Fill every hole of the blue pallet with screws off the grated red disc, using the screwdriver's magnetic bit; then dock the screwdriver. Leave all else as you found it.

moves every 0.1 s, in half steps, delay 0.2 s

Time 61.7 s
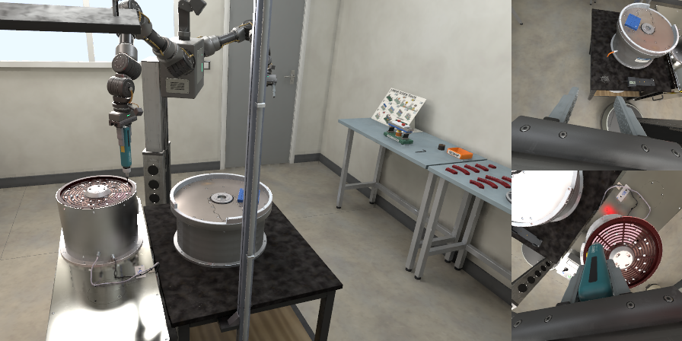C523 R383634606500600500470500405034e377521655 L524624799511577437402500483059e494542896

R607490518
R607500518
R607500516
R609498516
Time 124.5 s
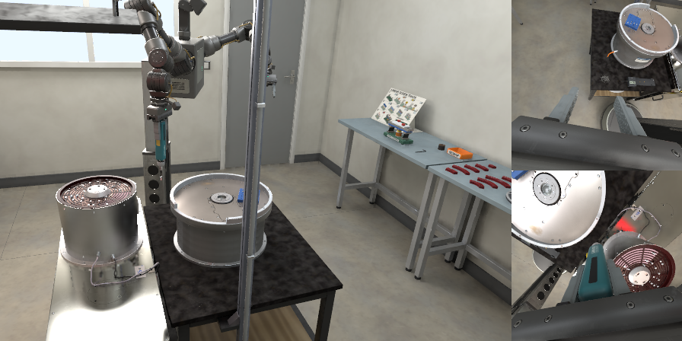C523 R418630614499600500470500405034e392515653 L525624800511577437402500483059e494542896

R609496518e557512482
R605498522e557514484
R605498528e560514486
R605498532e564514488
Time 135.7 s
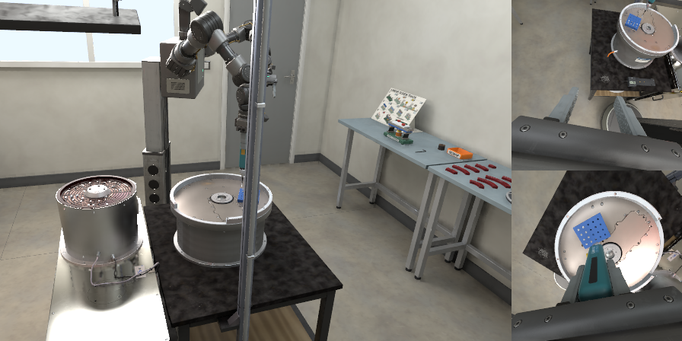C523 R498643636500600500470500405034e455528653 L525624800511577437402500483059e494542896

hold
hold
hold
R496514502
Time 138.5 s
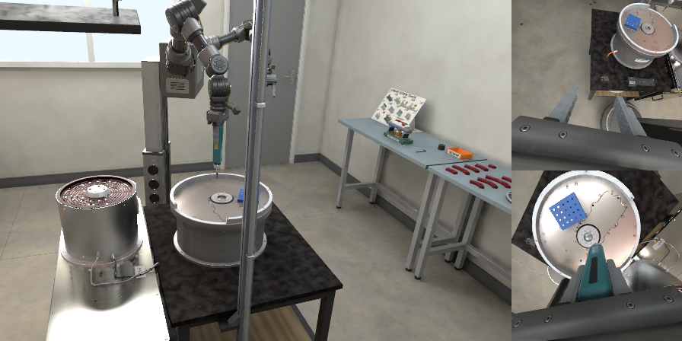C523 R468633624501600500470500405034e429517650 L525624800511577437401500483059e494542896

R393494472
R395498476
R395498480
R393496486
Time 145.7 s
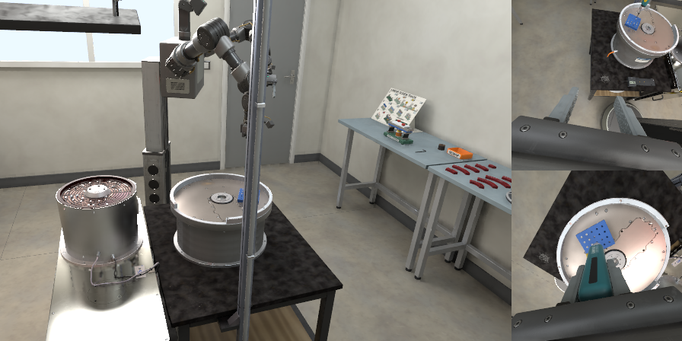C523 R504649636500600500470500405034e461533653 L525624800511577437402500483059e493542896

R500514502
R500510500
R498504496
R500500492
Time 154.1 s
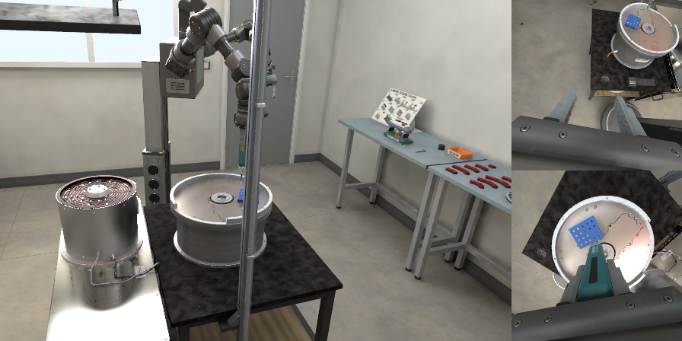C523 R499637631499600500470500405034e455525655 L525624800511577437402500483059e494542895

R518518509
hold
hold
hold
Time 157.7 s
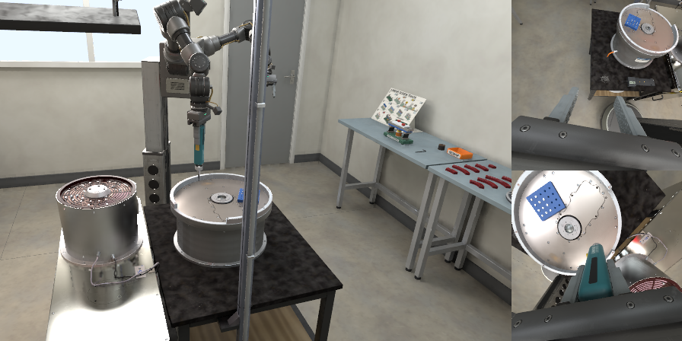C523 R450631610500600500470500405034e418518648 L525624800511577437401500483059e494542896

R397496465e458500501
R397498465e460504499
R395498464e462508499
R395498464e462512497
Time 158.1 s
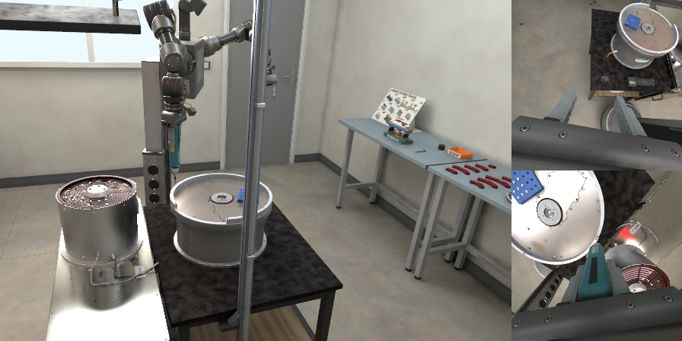C523 R428631602500600500470500405034e408518648 L525624800511577437402500483059e493542896

R397496463e464516495
R397498463e466520493
R395498464e464524491
R397496465e464528489
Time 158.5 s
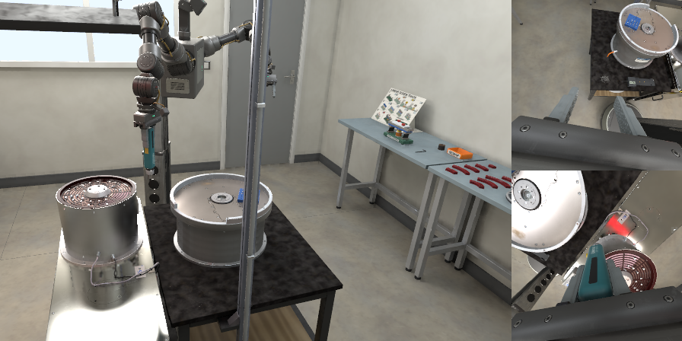C523 R406631594500600501470501405034e399521647 L525624800511577437402500483059e493542896

R397498465e466534489
R401498465e466538489
R421506473e472538487
R443514480
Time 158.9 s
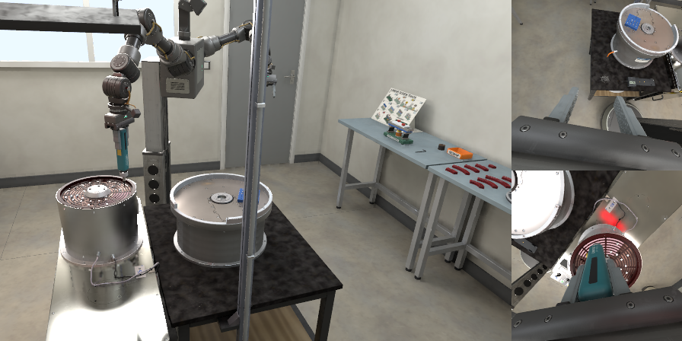C523 R383631586500600501470501405034e391527645 L525624800511577437402500483059e493542896

R472512491
hold
hold
hold
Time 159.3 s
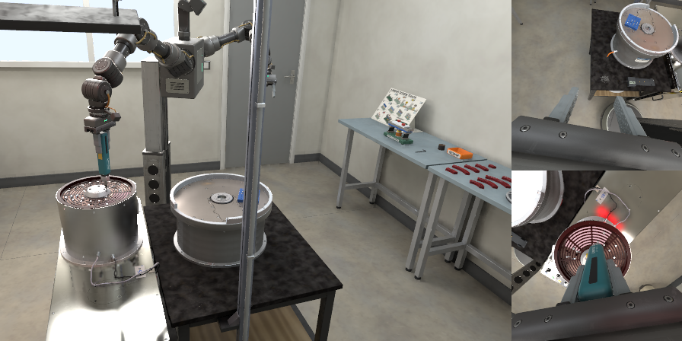C523 R370634581500600500470500405034e386535643 L524623799511577437402500483059e493542896

R500496502
hold
R498506500
R500520500
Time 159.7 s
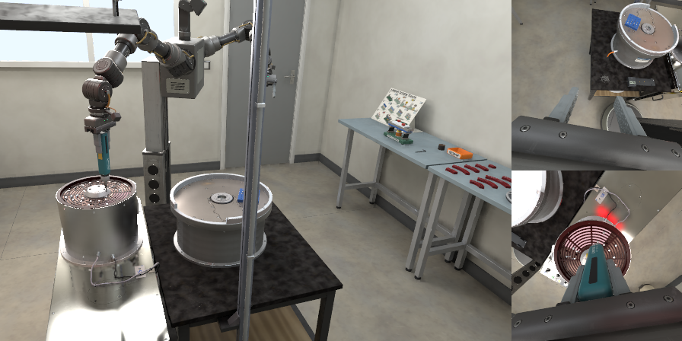C523 R370634581500600500470500405034e386534643 L525624800511577437402500483059e493542896

R500530500
R500528500
R500520500
R500512500
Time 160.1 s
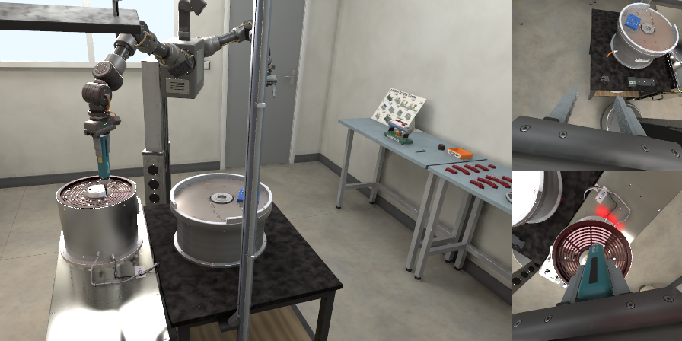C523 R370638581500600500470500405034e385537642 L525624800511577437402500483059e493542896

R500504502
R500494504
R500478502
R500456502
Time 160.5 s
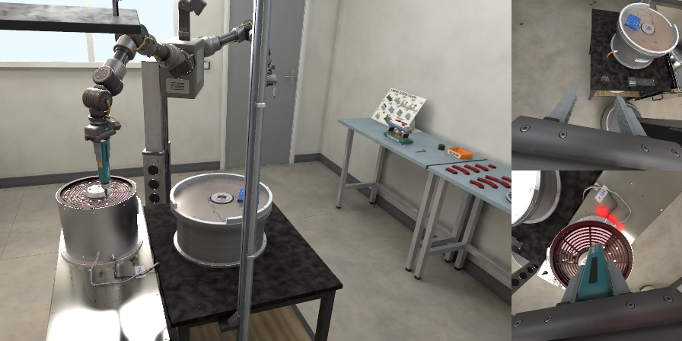C523 R370641580500600500470500405034e385540641 L525624800511577437402500483059e493542896

R520446509
R553450522
R581466531
R597482537
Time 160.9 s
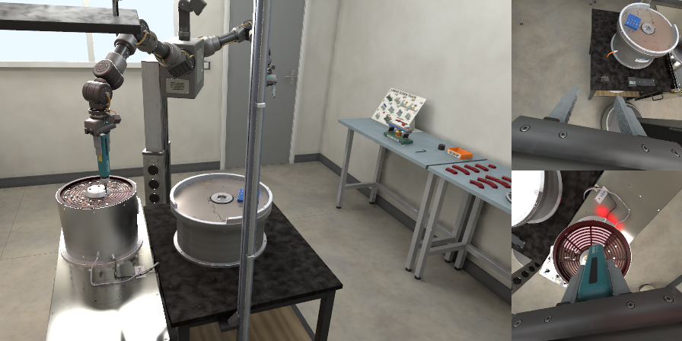C523 R371634581500600500470500405034e386534643 L524624799511577437402500483059e494542895

R601494539e538462513
R601498537e540468511
R601498537e538474509
R601498539e534478509
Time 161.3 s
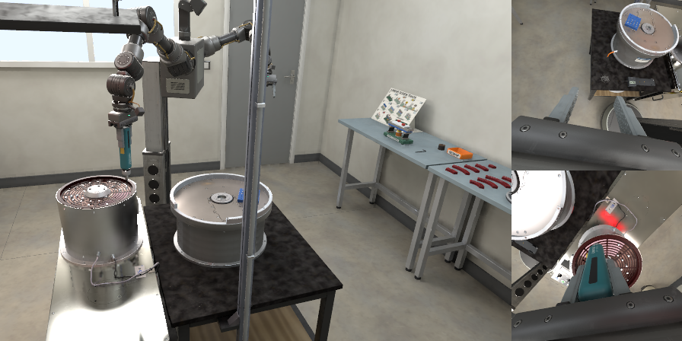C523 R391630589499600500470499405034e394523647 L525624800511577437402500483059e493542896

R601496541500500498500e534480507
R601496539e536484505
R601496539e538490503
R601498539e540494503
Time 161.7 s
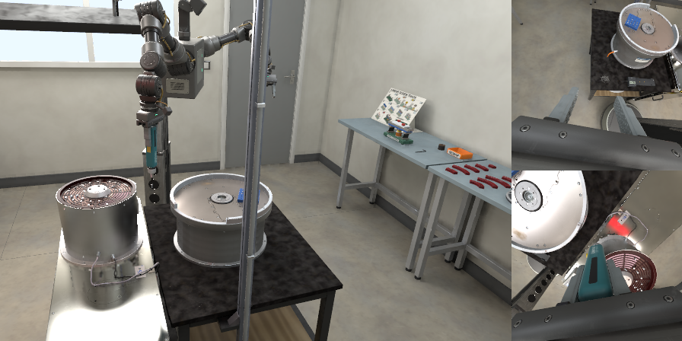C523 R413630597499600500470500405034e402518649 L525623799511577437402500483059e493542895

R601498537e542496501
R601498537e544498499
R599498539e546500498
R599498541e548504498
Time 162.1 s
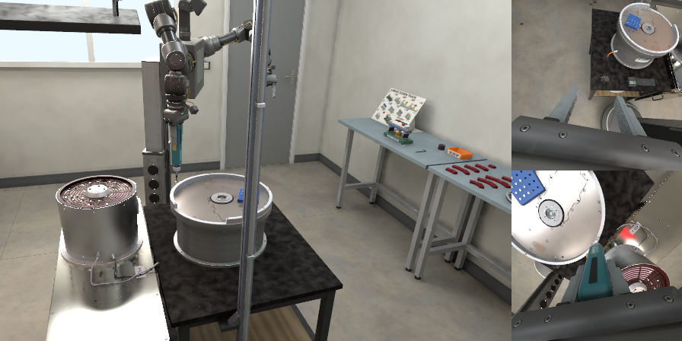C523 R435630605500600500470499405034e411517649 L525624800511577437402500483059e493542896

R603498541e552506500
R601496539e556508502
R599498537e560508502
R601498539e564510504
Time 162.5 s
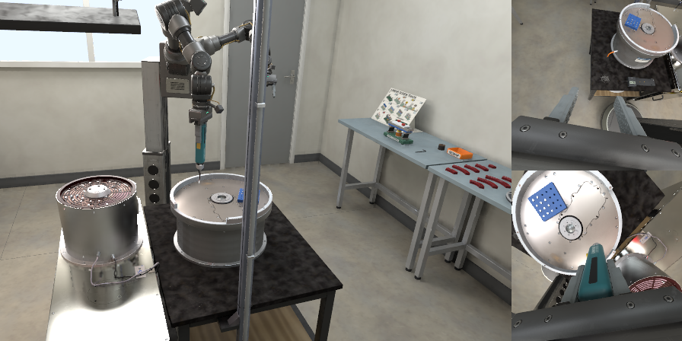C523 R457630614500600500470500405034e422517649 L525624800511577437402500483059e494542895

R599504539e566514506
R601508537e572518510
R599516537e576524511
R597524539e578528513
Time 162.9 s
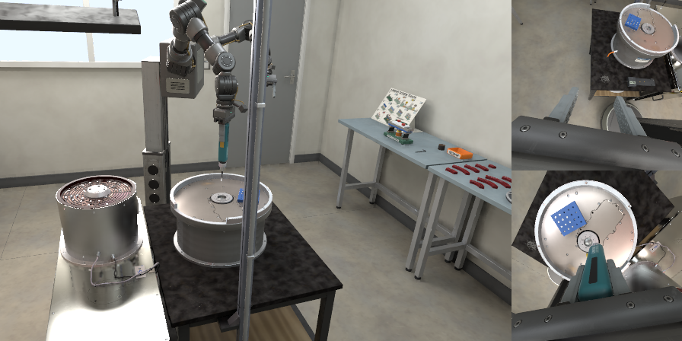C523 R479631622500600500470500405034e437519650 L525624800511577437402500483059e494542895

R597530537e579532517
R595532535e579538519
R581536529e569540518
R557536522e552536512
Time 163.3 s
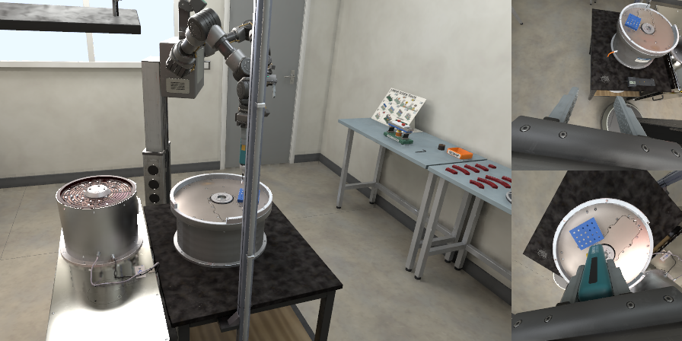C523 R500636630499600500470500405034e454526654 L525624800511577437402500483059e494542895

R532526513e532524507
R510510506e512510504
R500498500
hold
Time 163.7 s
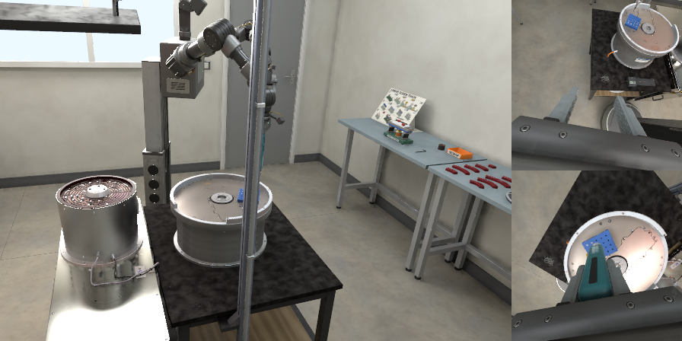C523 R514644635499600500470500405034e466533657 L525624800511577437402500483059e494542895

hold
hold
R498514500
R496530500
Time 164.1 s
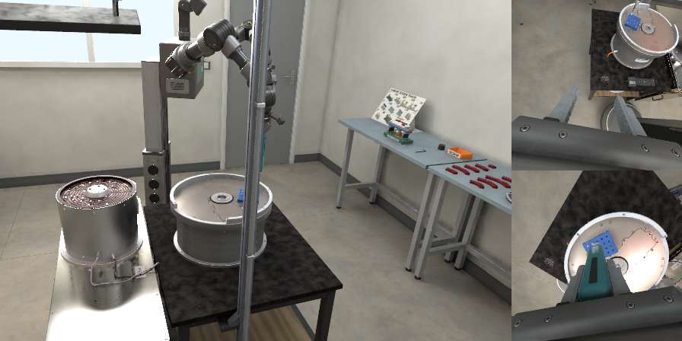C523 R514644635500600500470500405034e466534657 L525623800511577437402500483059e493542896

R496532500
R498526500
R498522502
R498516502
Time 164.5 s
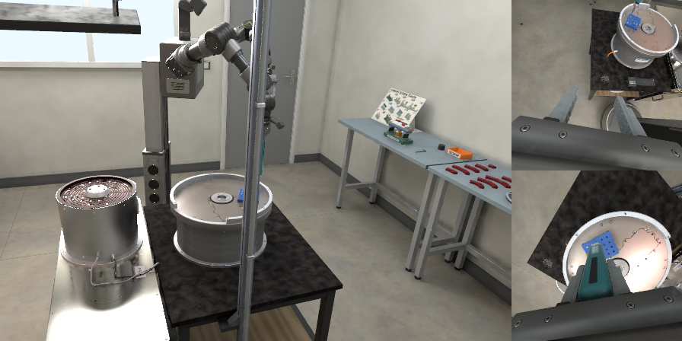C523 R514649635500600500470500405034e468537656 L525624800511577437402500483059e493542896

R500512502
R500510500
R500506496
R500500490
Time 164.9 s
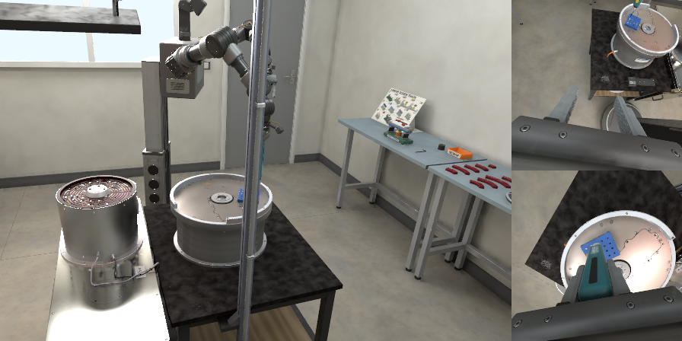C523 R514654635500600500470500405034e469540655 L525624800511577437402500483059e493542896

R500498488
R500498488
R500490488
R498480490
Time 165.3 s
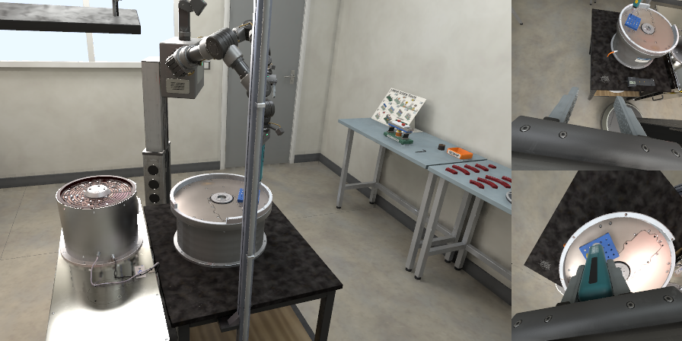C523 R514655634500600500470500405034e469541655 L525624800511577437402500483059e493542896

R490464492
R476452493
R451440486e452448494
R425436477e434444488
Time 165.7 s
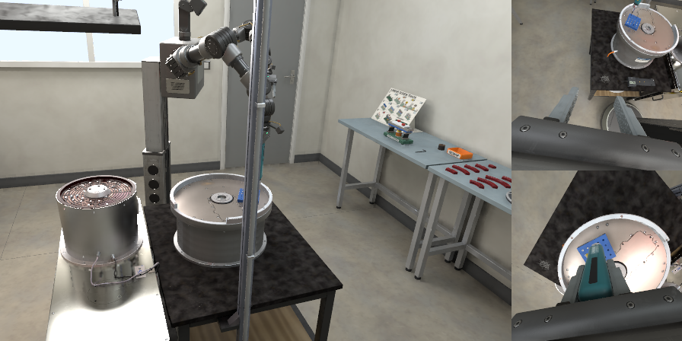C523 R513651631500600500470500405034e467539654 L525624800511577437402500483059e493542896

R411442471e423450485
R405452467e419456485
R401462465e420464487
R399468463e422470489
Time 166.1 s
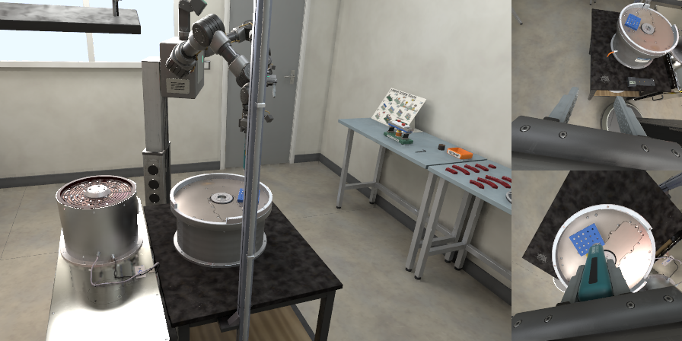C523 R499639626500600500470500405034e453528652 L525624800511577437401500483059e494542896

R399476465e426474493
R399484465e430480494
R397492465e434486494
R395494464e438488496
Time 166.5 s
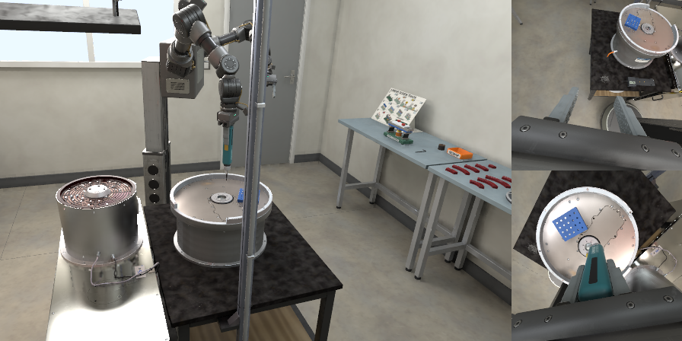C523 R478632618500600500470500405034e436521649 L525624800511577437402500483059e493542896

R395496464e442490498
R397498465e448494500
R395498466e450496502
R397496465e454498502
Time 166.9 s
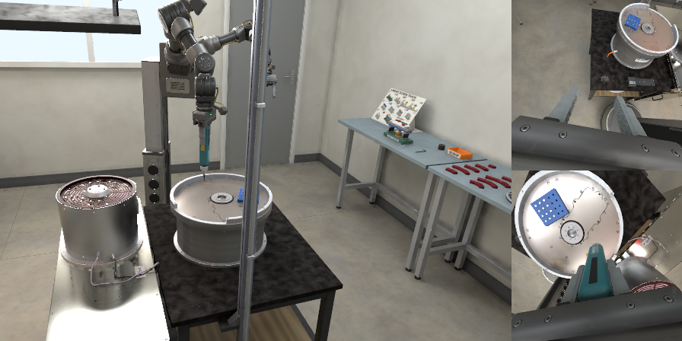C523 R456631610501600500470500405034e422519648 L525624800511577437402500483059e494542896

R397496463e456500501
R397496463e458504499
R397498465e460506497
R397498463e462510497
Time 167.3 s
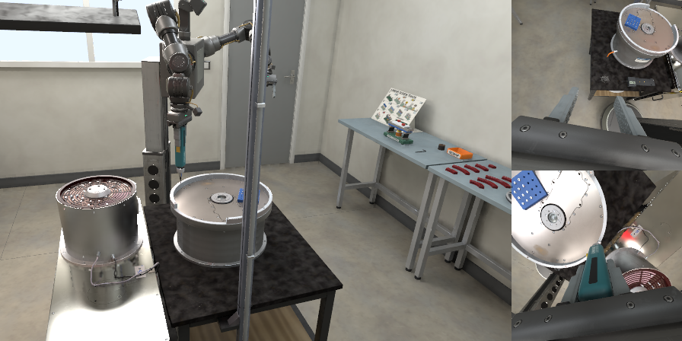C523 R433631602500600500470500405034e411518648 L525624800511577437402500483059e493542896

R399498463e464514495
R399496465e464516495
R397496465e466520493
R397498465
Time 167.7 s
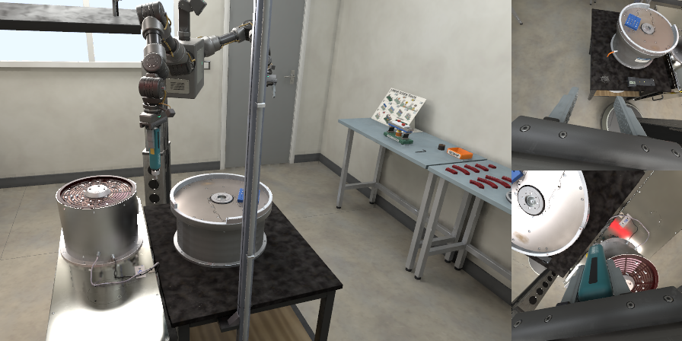C523 R411631594500600500470500405034e402521647 L525624800511577437402500483059e493542896

R397498465
R395498464
R397498463
R401498465
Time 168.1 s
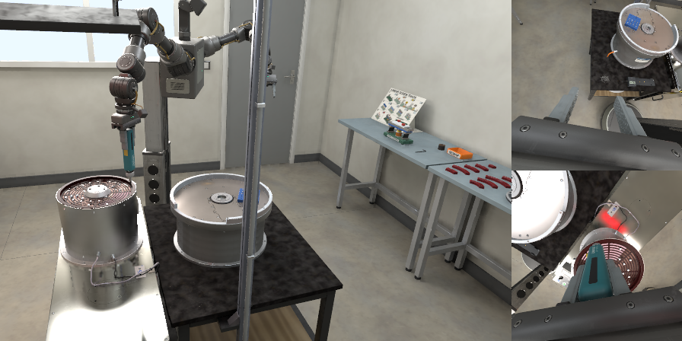C523 R388631586500600500470500405034e394526645 L525624800511577437402500483059e493542896

R421506475
R445514482
R474510491
R494502498
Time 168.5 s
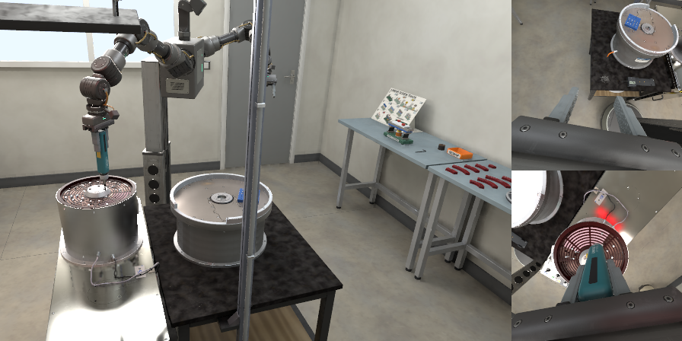C523 R368632578501600500470500405034e385536642 L524623799511577437402500483059e493542896

hold
hold
hold
hold
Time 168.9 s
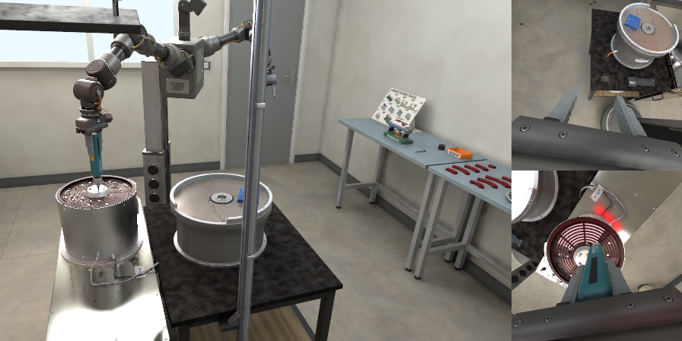C523 R365634577500600500470500405034e384539641 L525624799511577437402500483059e493542896

R498514500
R498528500
R500530500
R500524500
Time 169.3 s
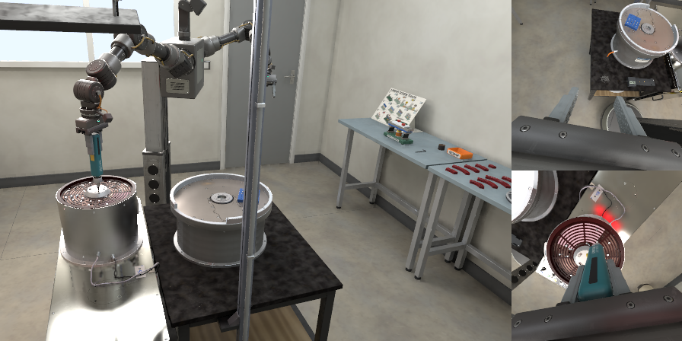C523 R364635577500600500470500405034e384540641 L525624800511577437402500483059e493542896

R498516502
R500508504
R500498502
R500486502
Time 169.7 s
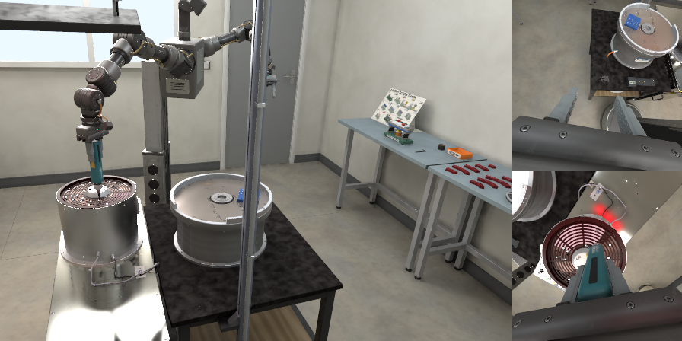C523 R364641577500600500470500405034e383544640 L525624799511577437402500483059e493542896

R500466502
R506450504
R537448517
R571458530
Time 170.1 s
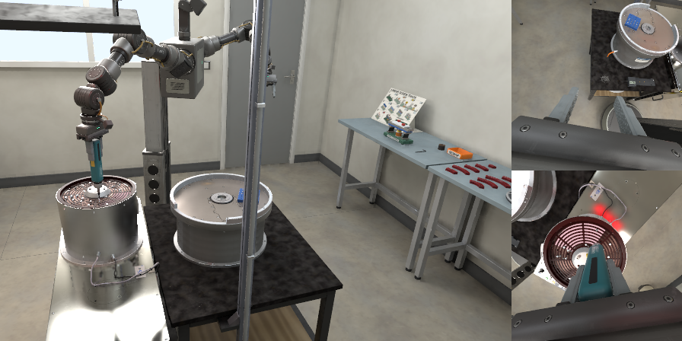C523 R364638577500600500470500405034e383542640 L525624799511577437402500483059e493542896

R593472539e545436516
R601488541
R605498542
R603498541
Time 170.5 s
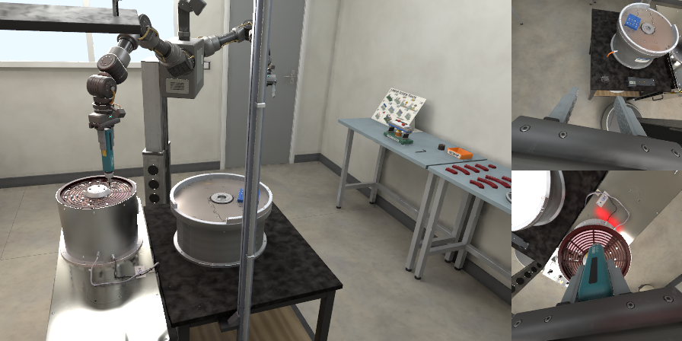C523 R377630582500600499470499405034e389530644 L524623800511577437402500483059e493542895

R601498541
R599498541
R602496543
R604496543
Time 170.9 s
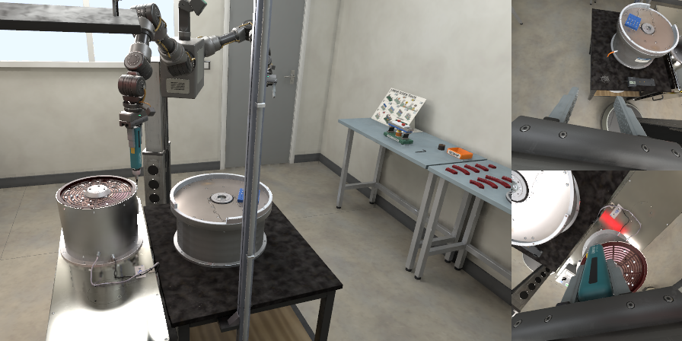C523 R400630591499600499470499405034e398521647 L525624799511577437402500483059e494542895

R603498541e542486505
R601498539e546488504
R601498541
R602496543
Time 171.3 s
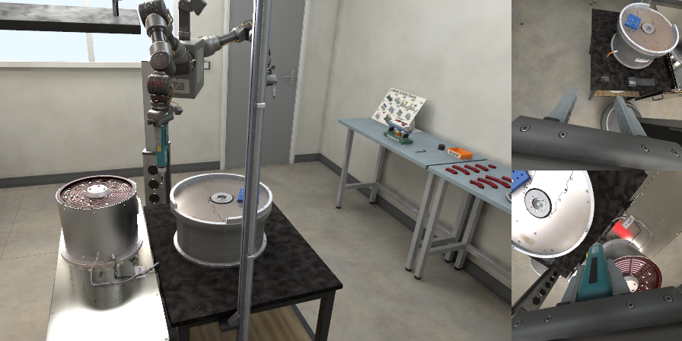C523 R422630600500600500470499405034e406517649 L525624800511577437402500483059e494542895

R601496541
R601498541
R603498541e554504500
R603500541e560506502
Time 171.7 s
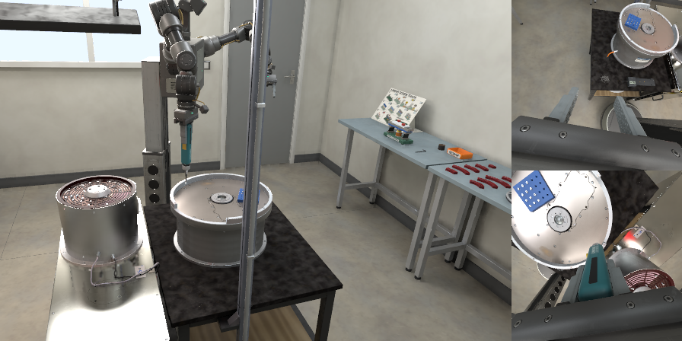C523 R444630609500600500470499405034e416516649 L525624800511577437402500483059e494542895

R604506543e562510500
R601512541e564518500
R599520541e570524500
R595526539e572528502
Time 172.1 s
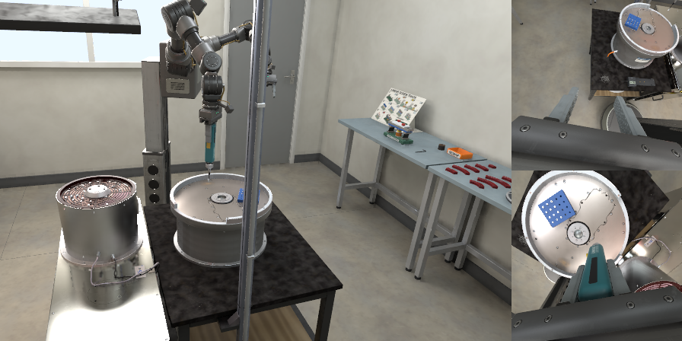C523 R466631618499600500470499405034e428518650 L525624800511577437402500483059e494542895

R595532539e576532503
R591536537e576536507
R571536528
R547534518
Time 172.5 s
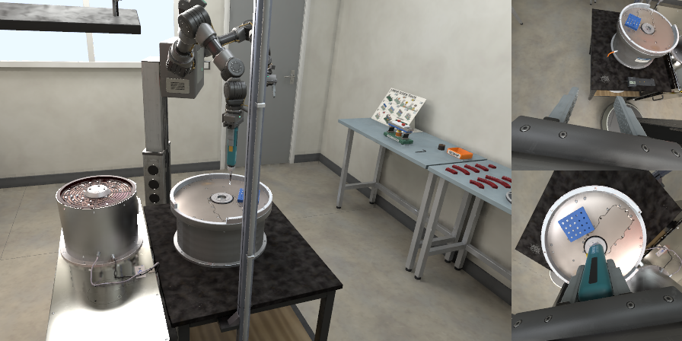C523 R488637627499600500470500405034e445524650 L525624800511577437402500483059e494542895

R520518509
R504504504
hold
hold
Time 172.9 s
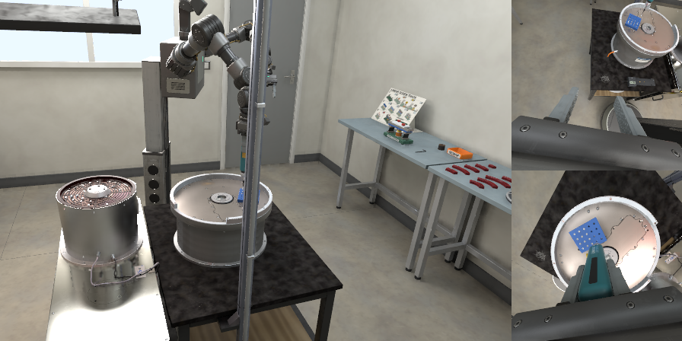C523 R499644631500600500470500405034e455530651 L525624800511577437402500483059e494542895

hold
hold
hold
R500496500
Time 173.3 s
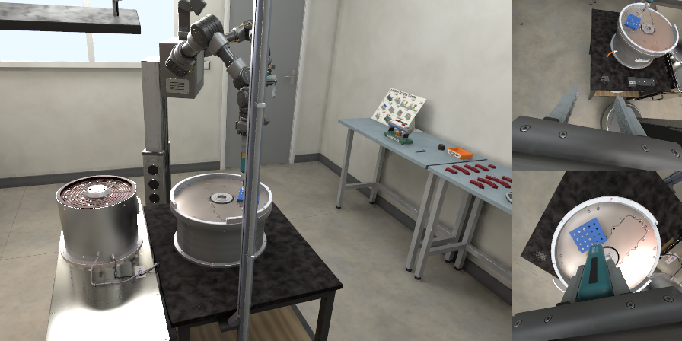C523 R499644631500600500470500405034e455530651 L525624800511577437402500483059e494542895

hold
hold
hold
hold
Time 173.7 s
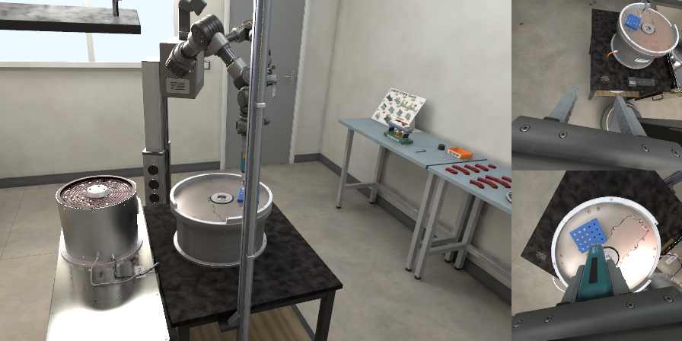C523 R499644631500600500470500405034e455530651 L525624800511577437402500483059e494542896

R498514502
R494530502
R494534500
R498528500
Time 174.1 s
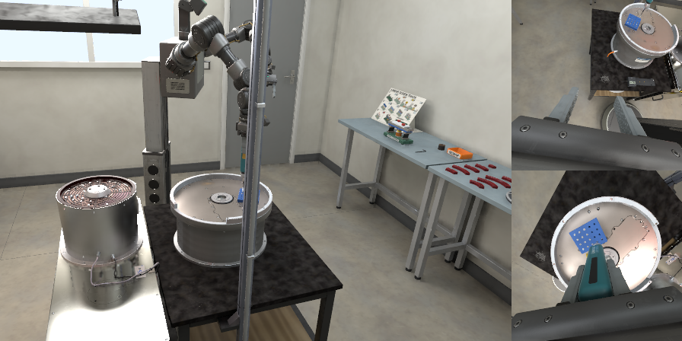C523 R499646631500600500470500405034e455531651 L525624800511577437402500483059e494542896

R500522500
R500516500
R500512502
R498510502
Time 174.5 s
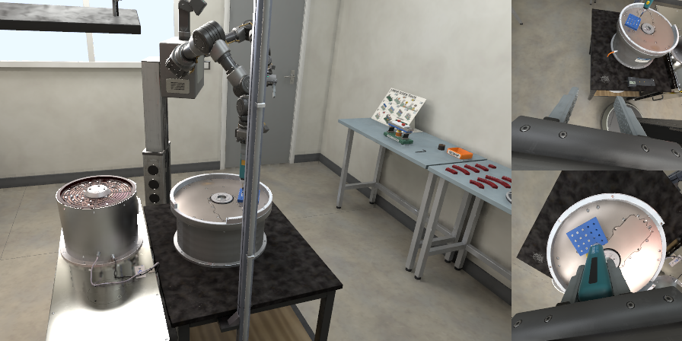C523 R498653631500600500470500405034e457536649 L525624799511577437402500483059e494542896

R500506496
R500500492
R500498488
R500498486
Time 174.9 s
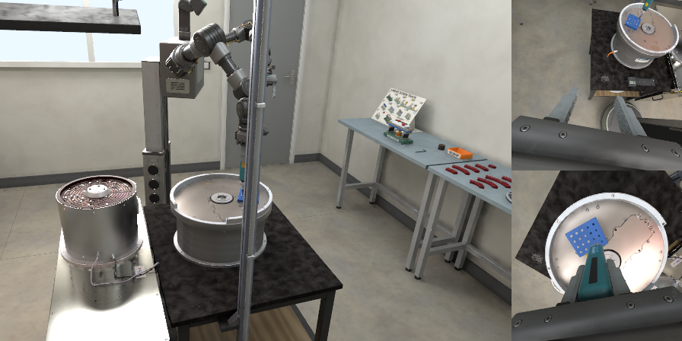C523 R498655631500600500470500405034e458538649 L525624800511577437402500483059e494542895

R500490488
R498480492
R490466494e488474506
R476454495
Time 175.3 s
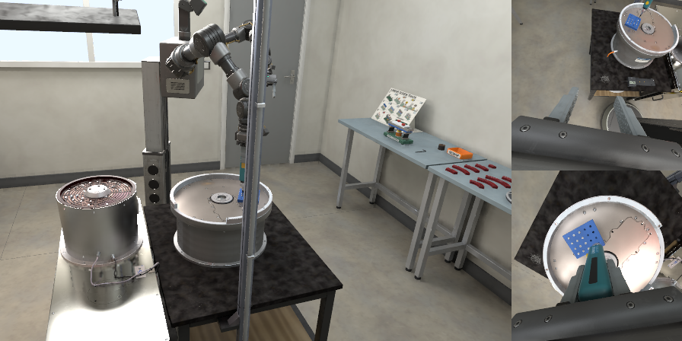C523 R499654628500600500470500405034e457538648 L525624799511577437402500483059e494542896

R454442494
R430438488
R413444485e424450499
R405454483e424454503
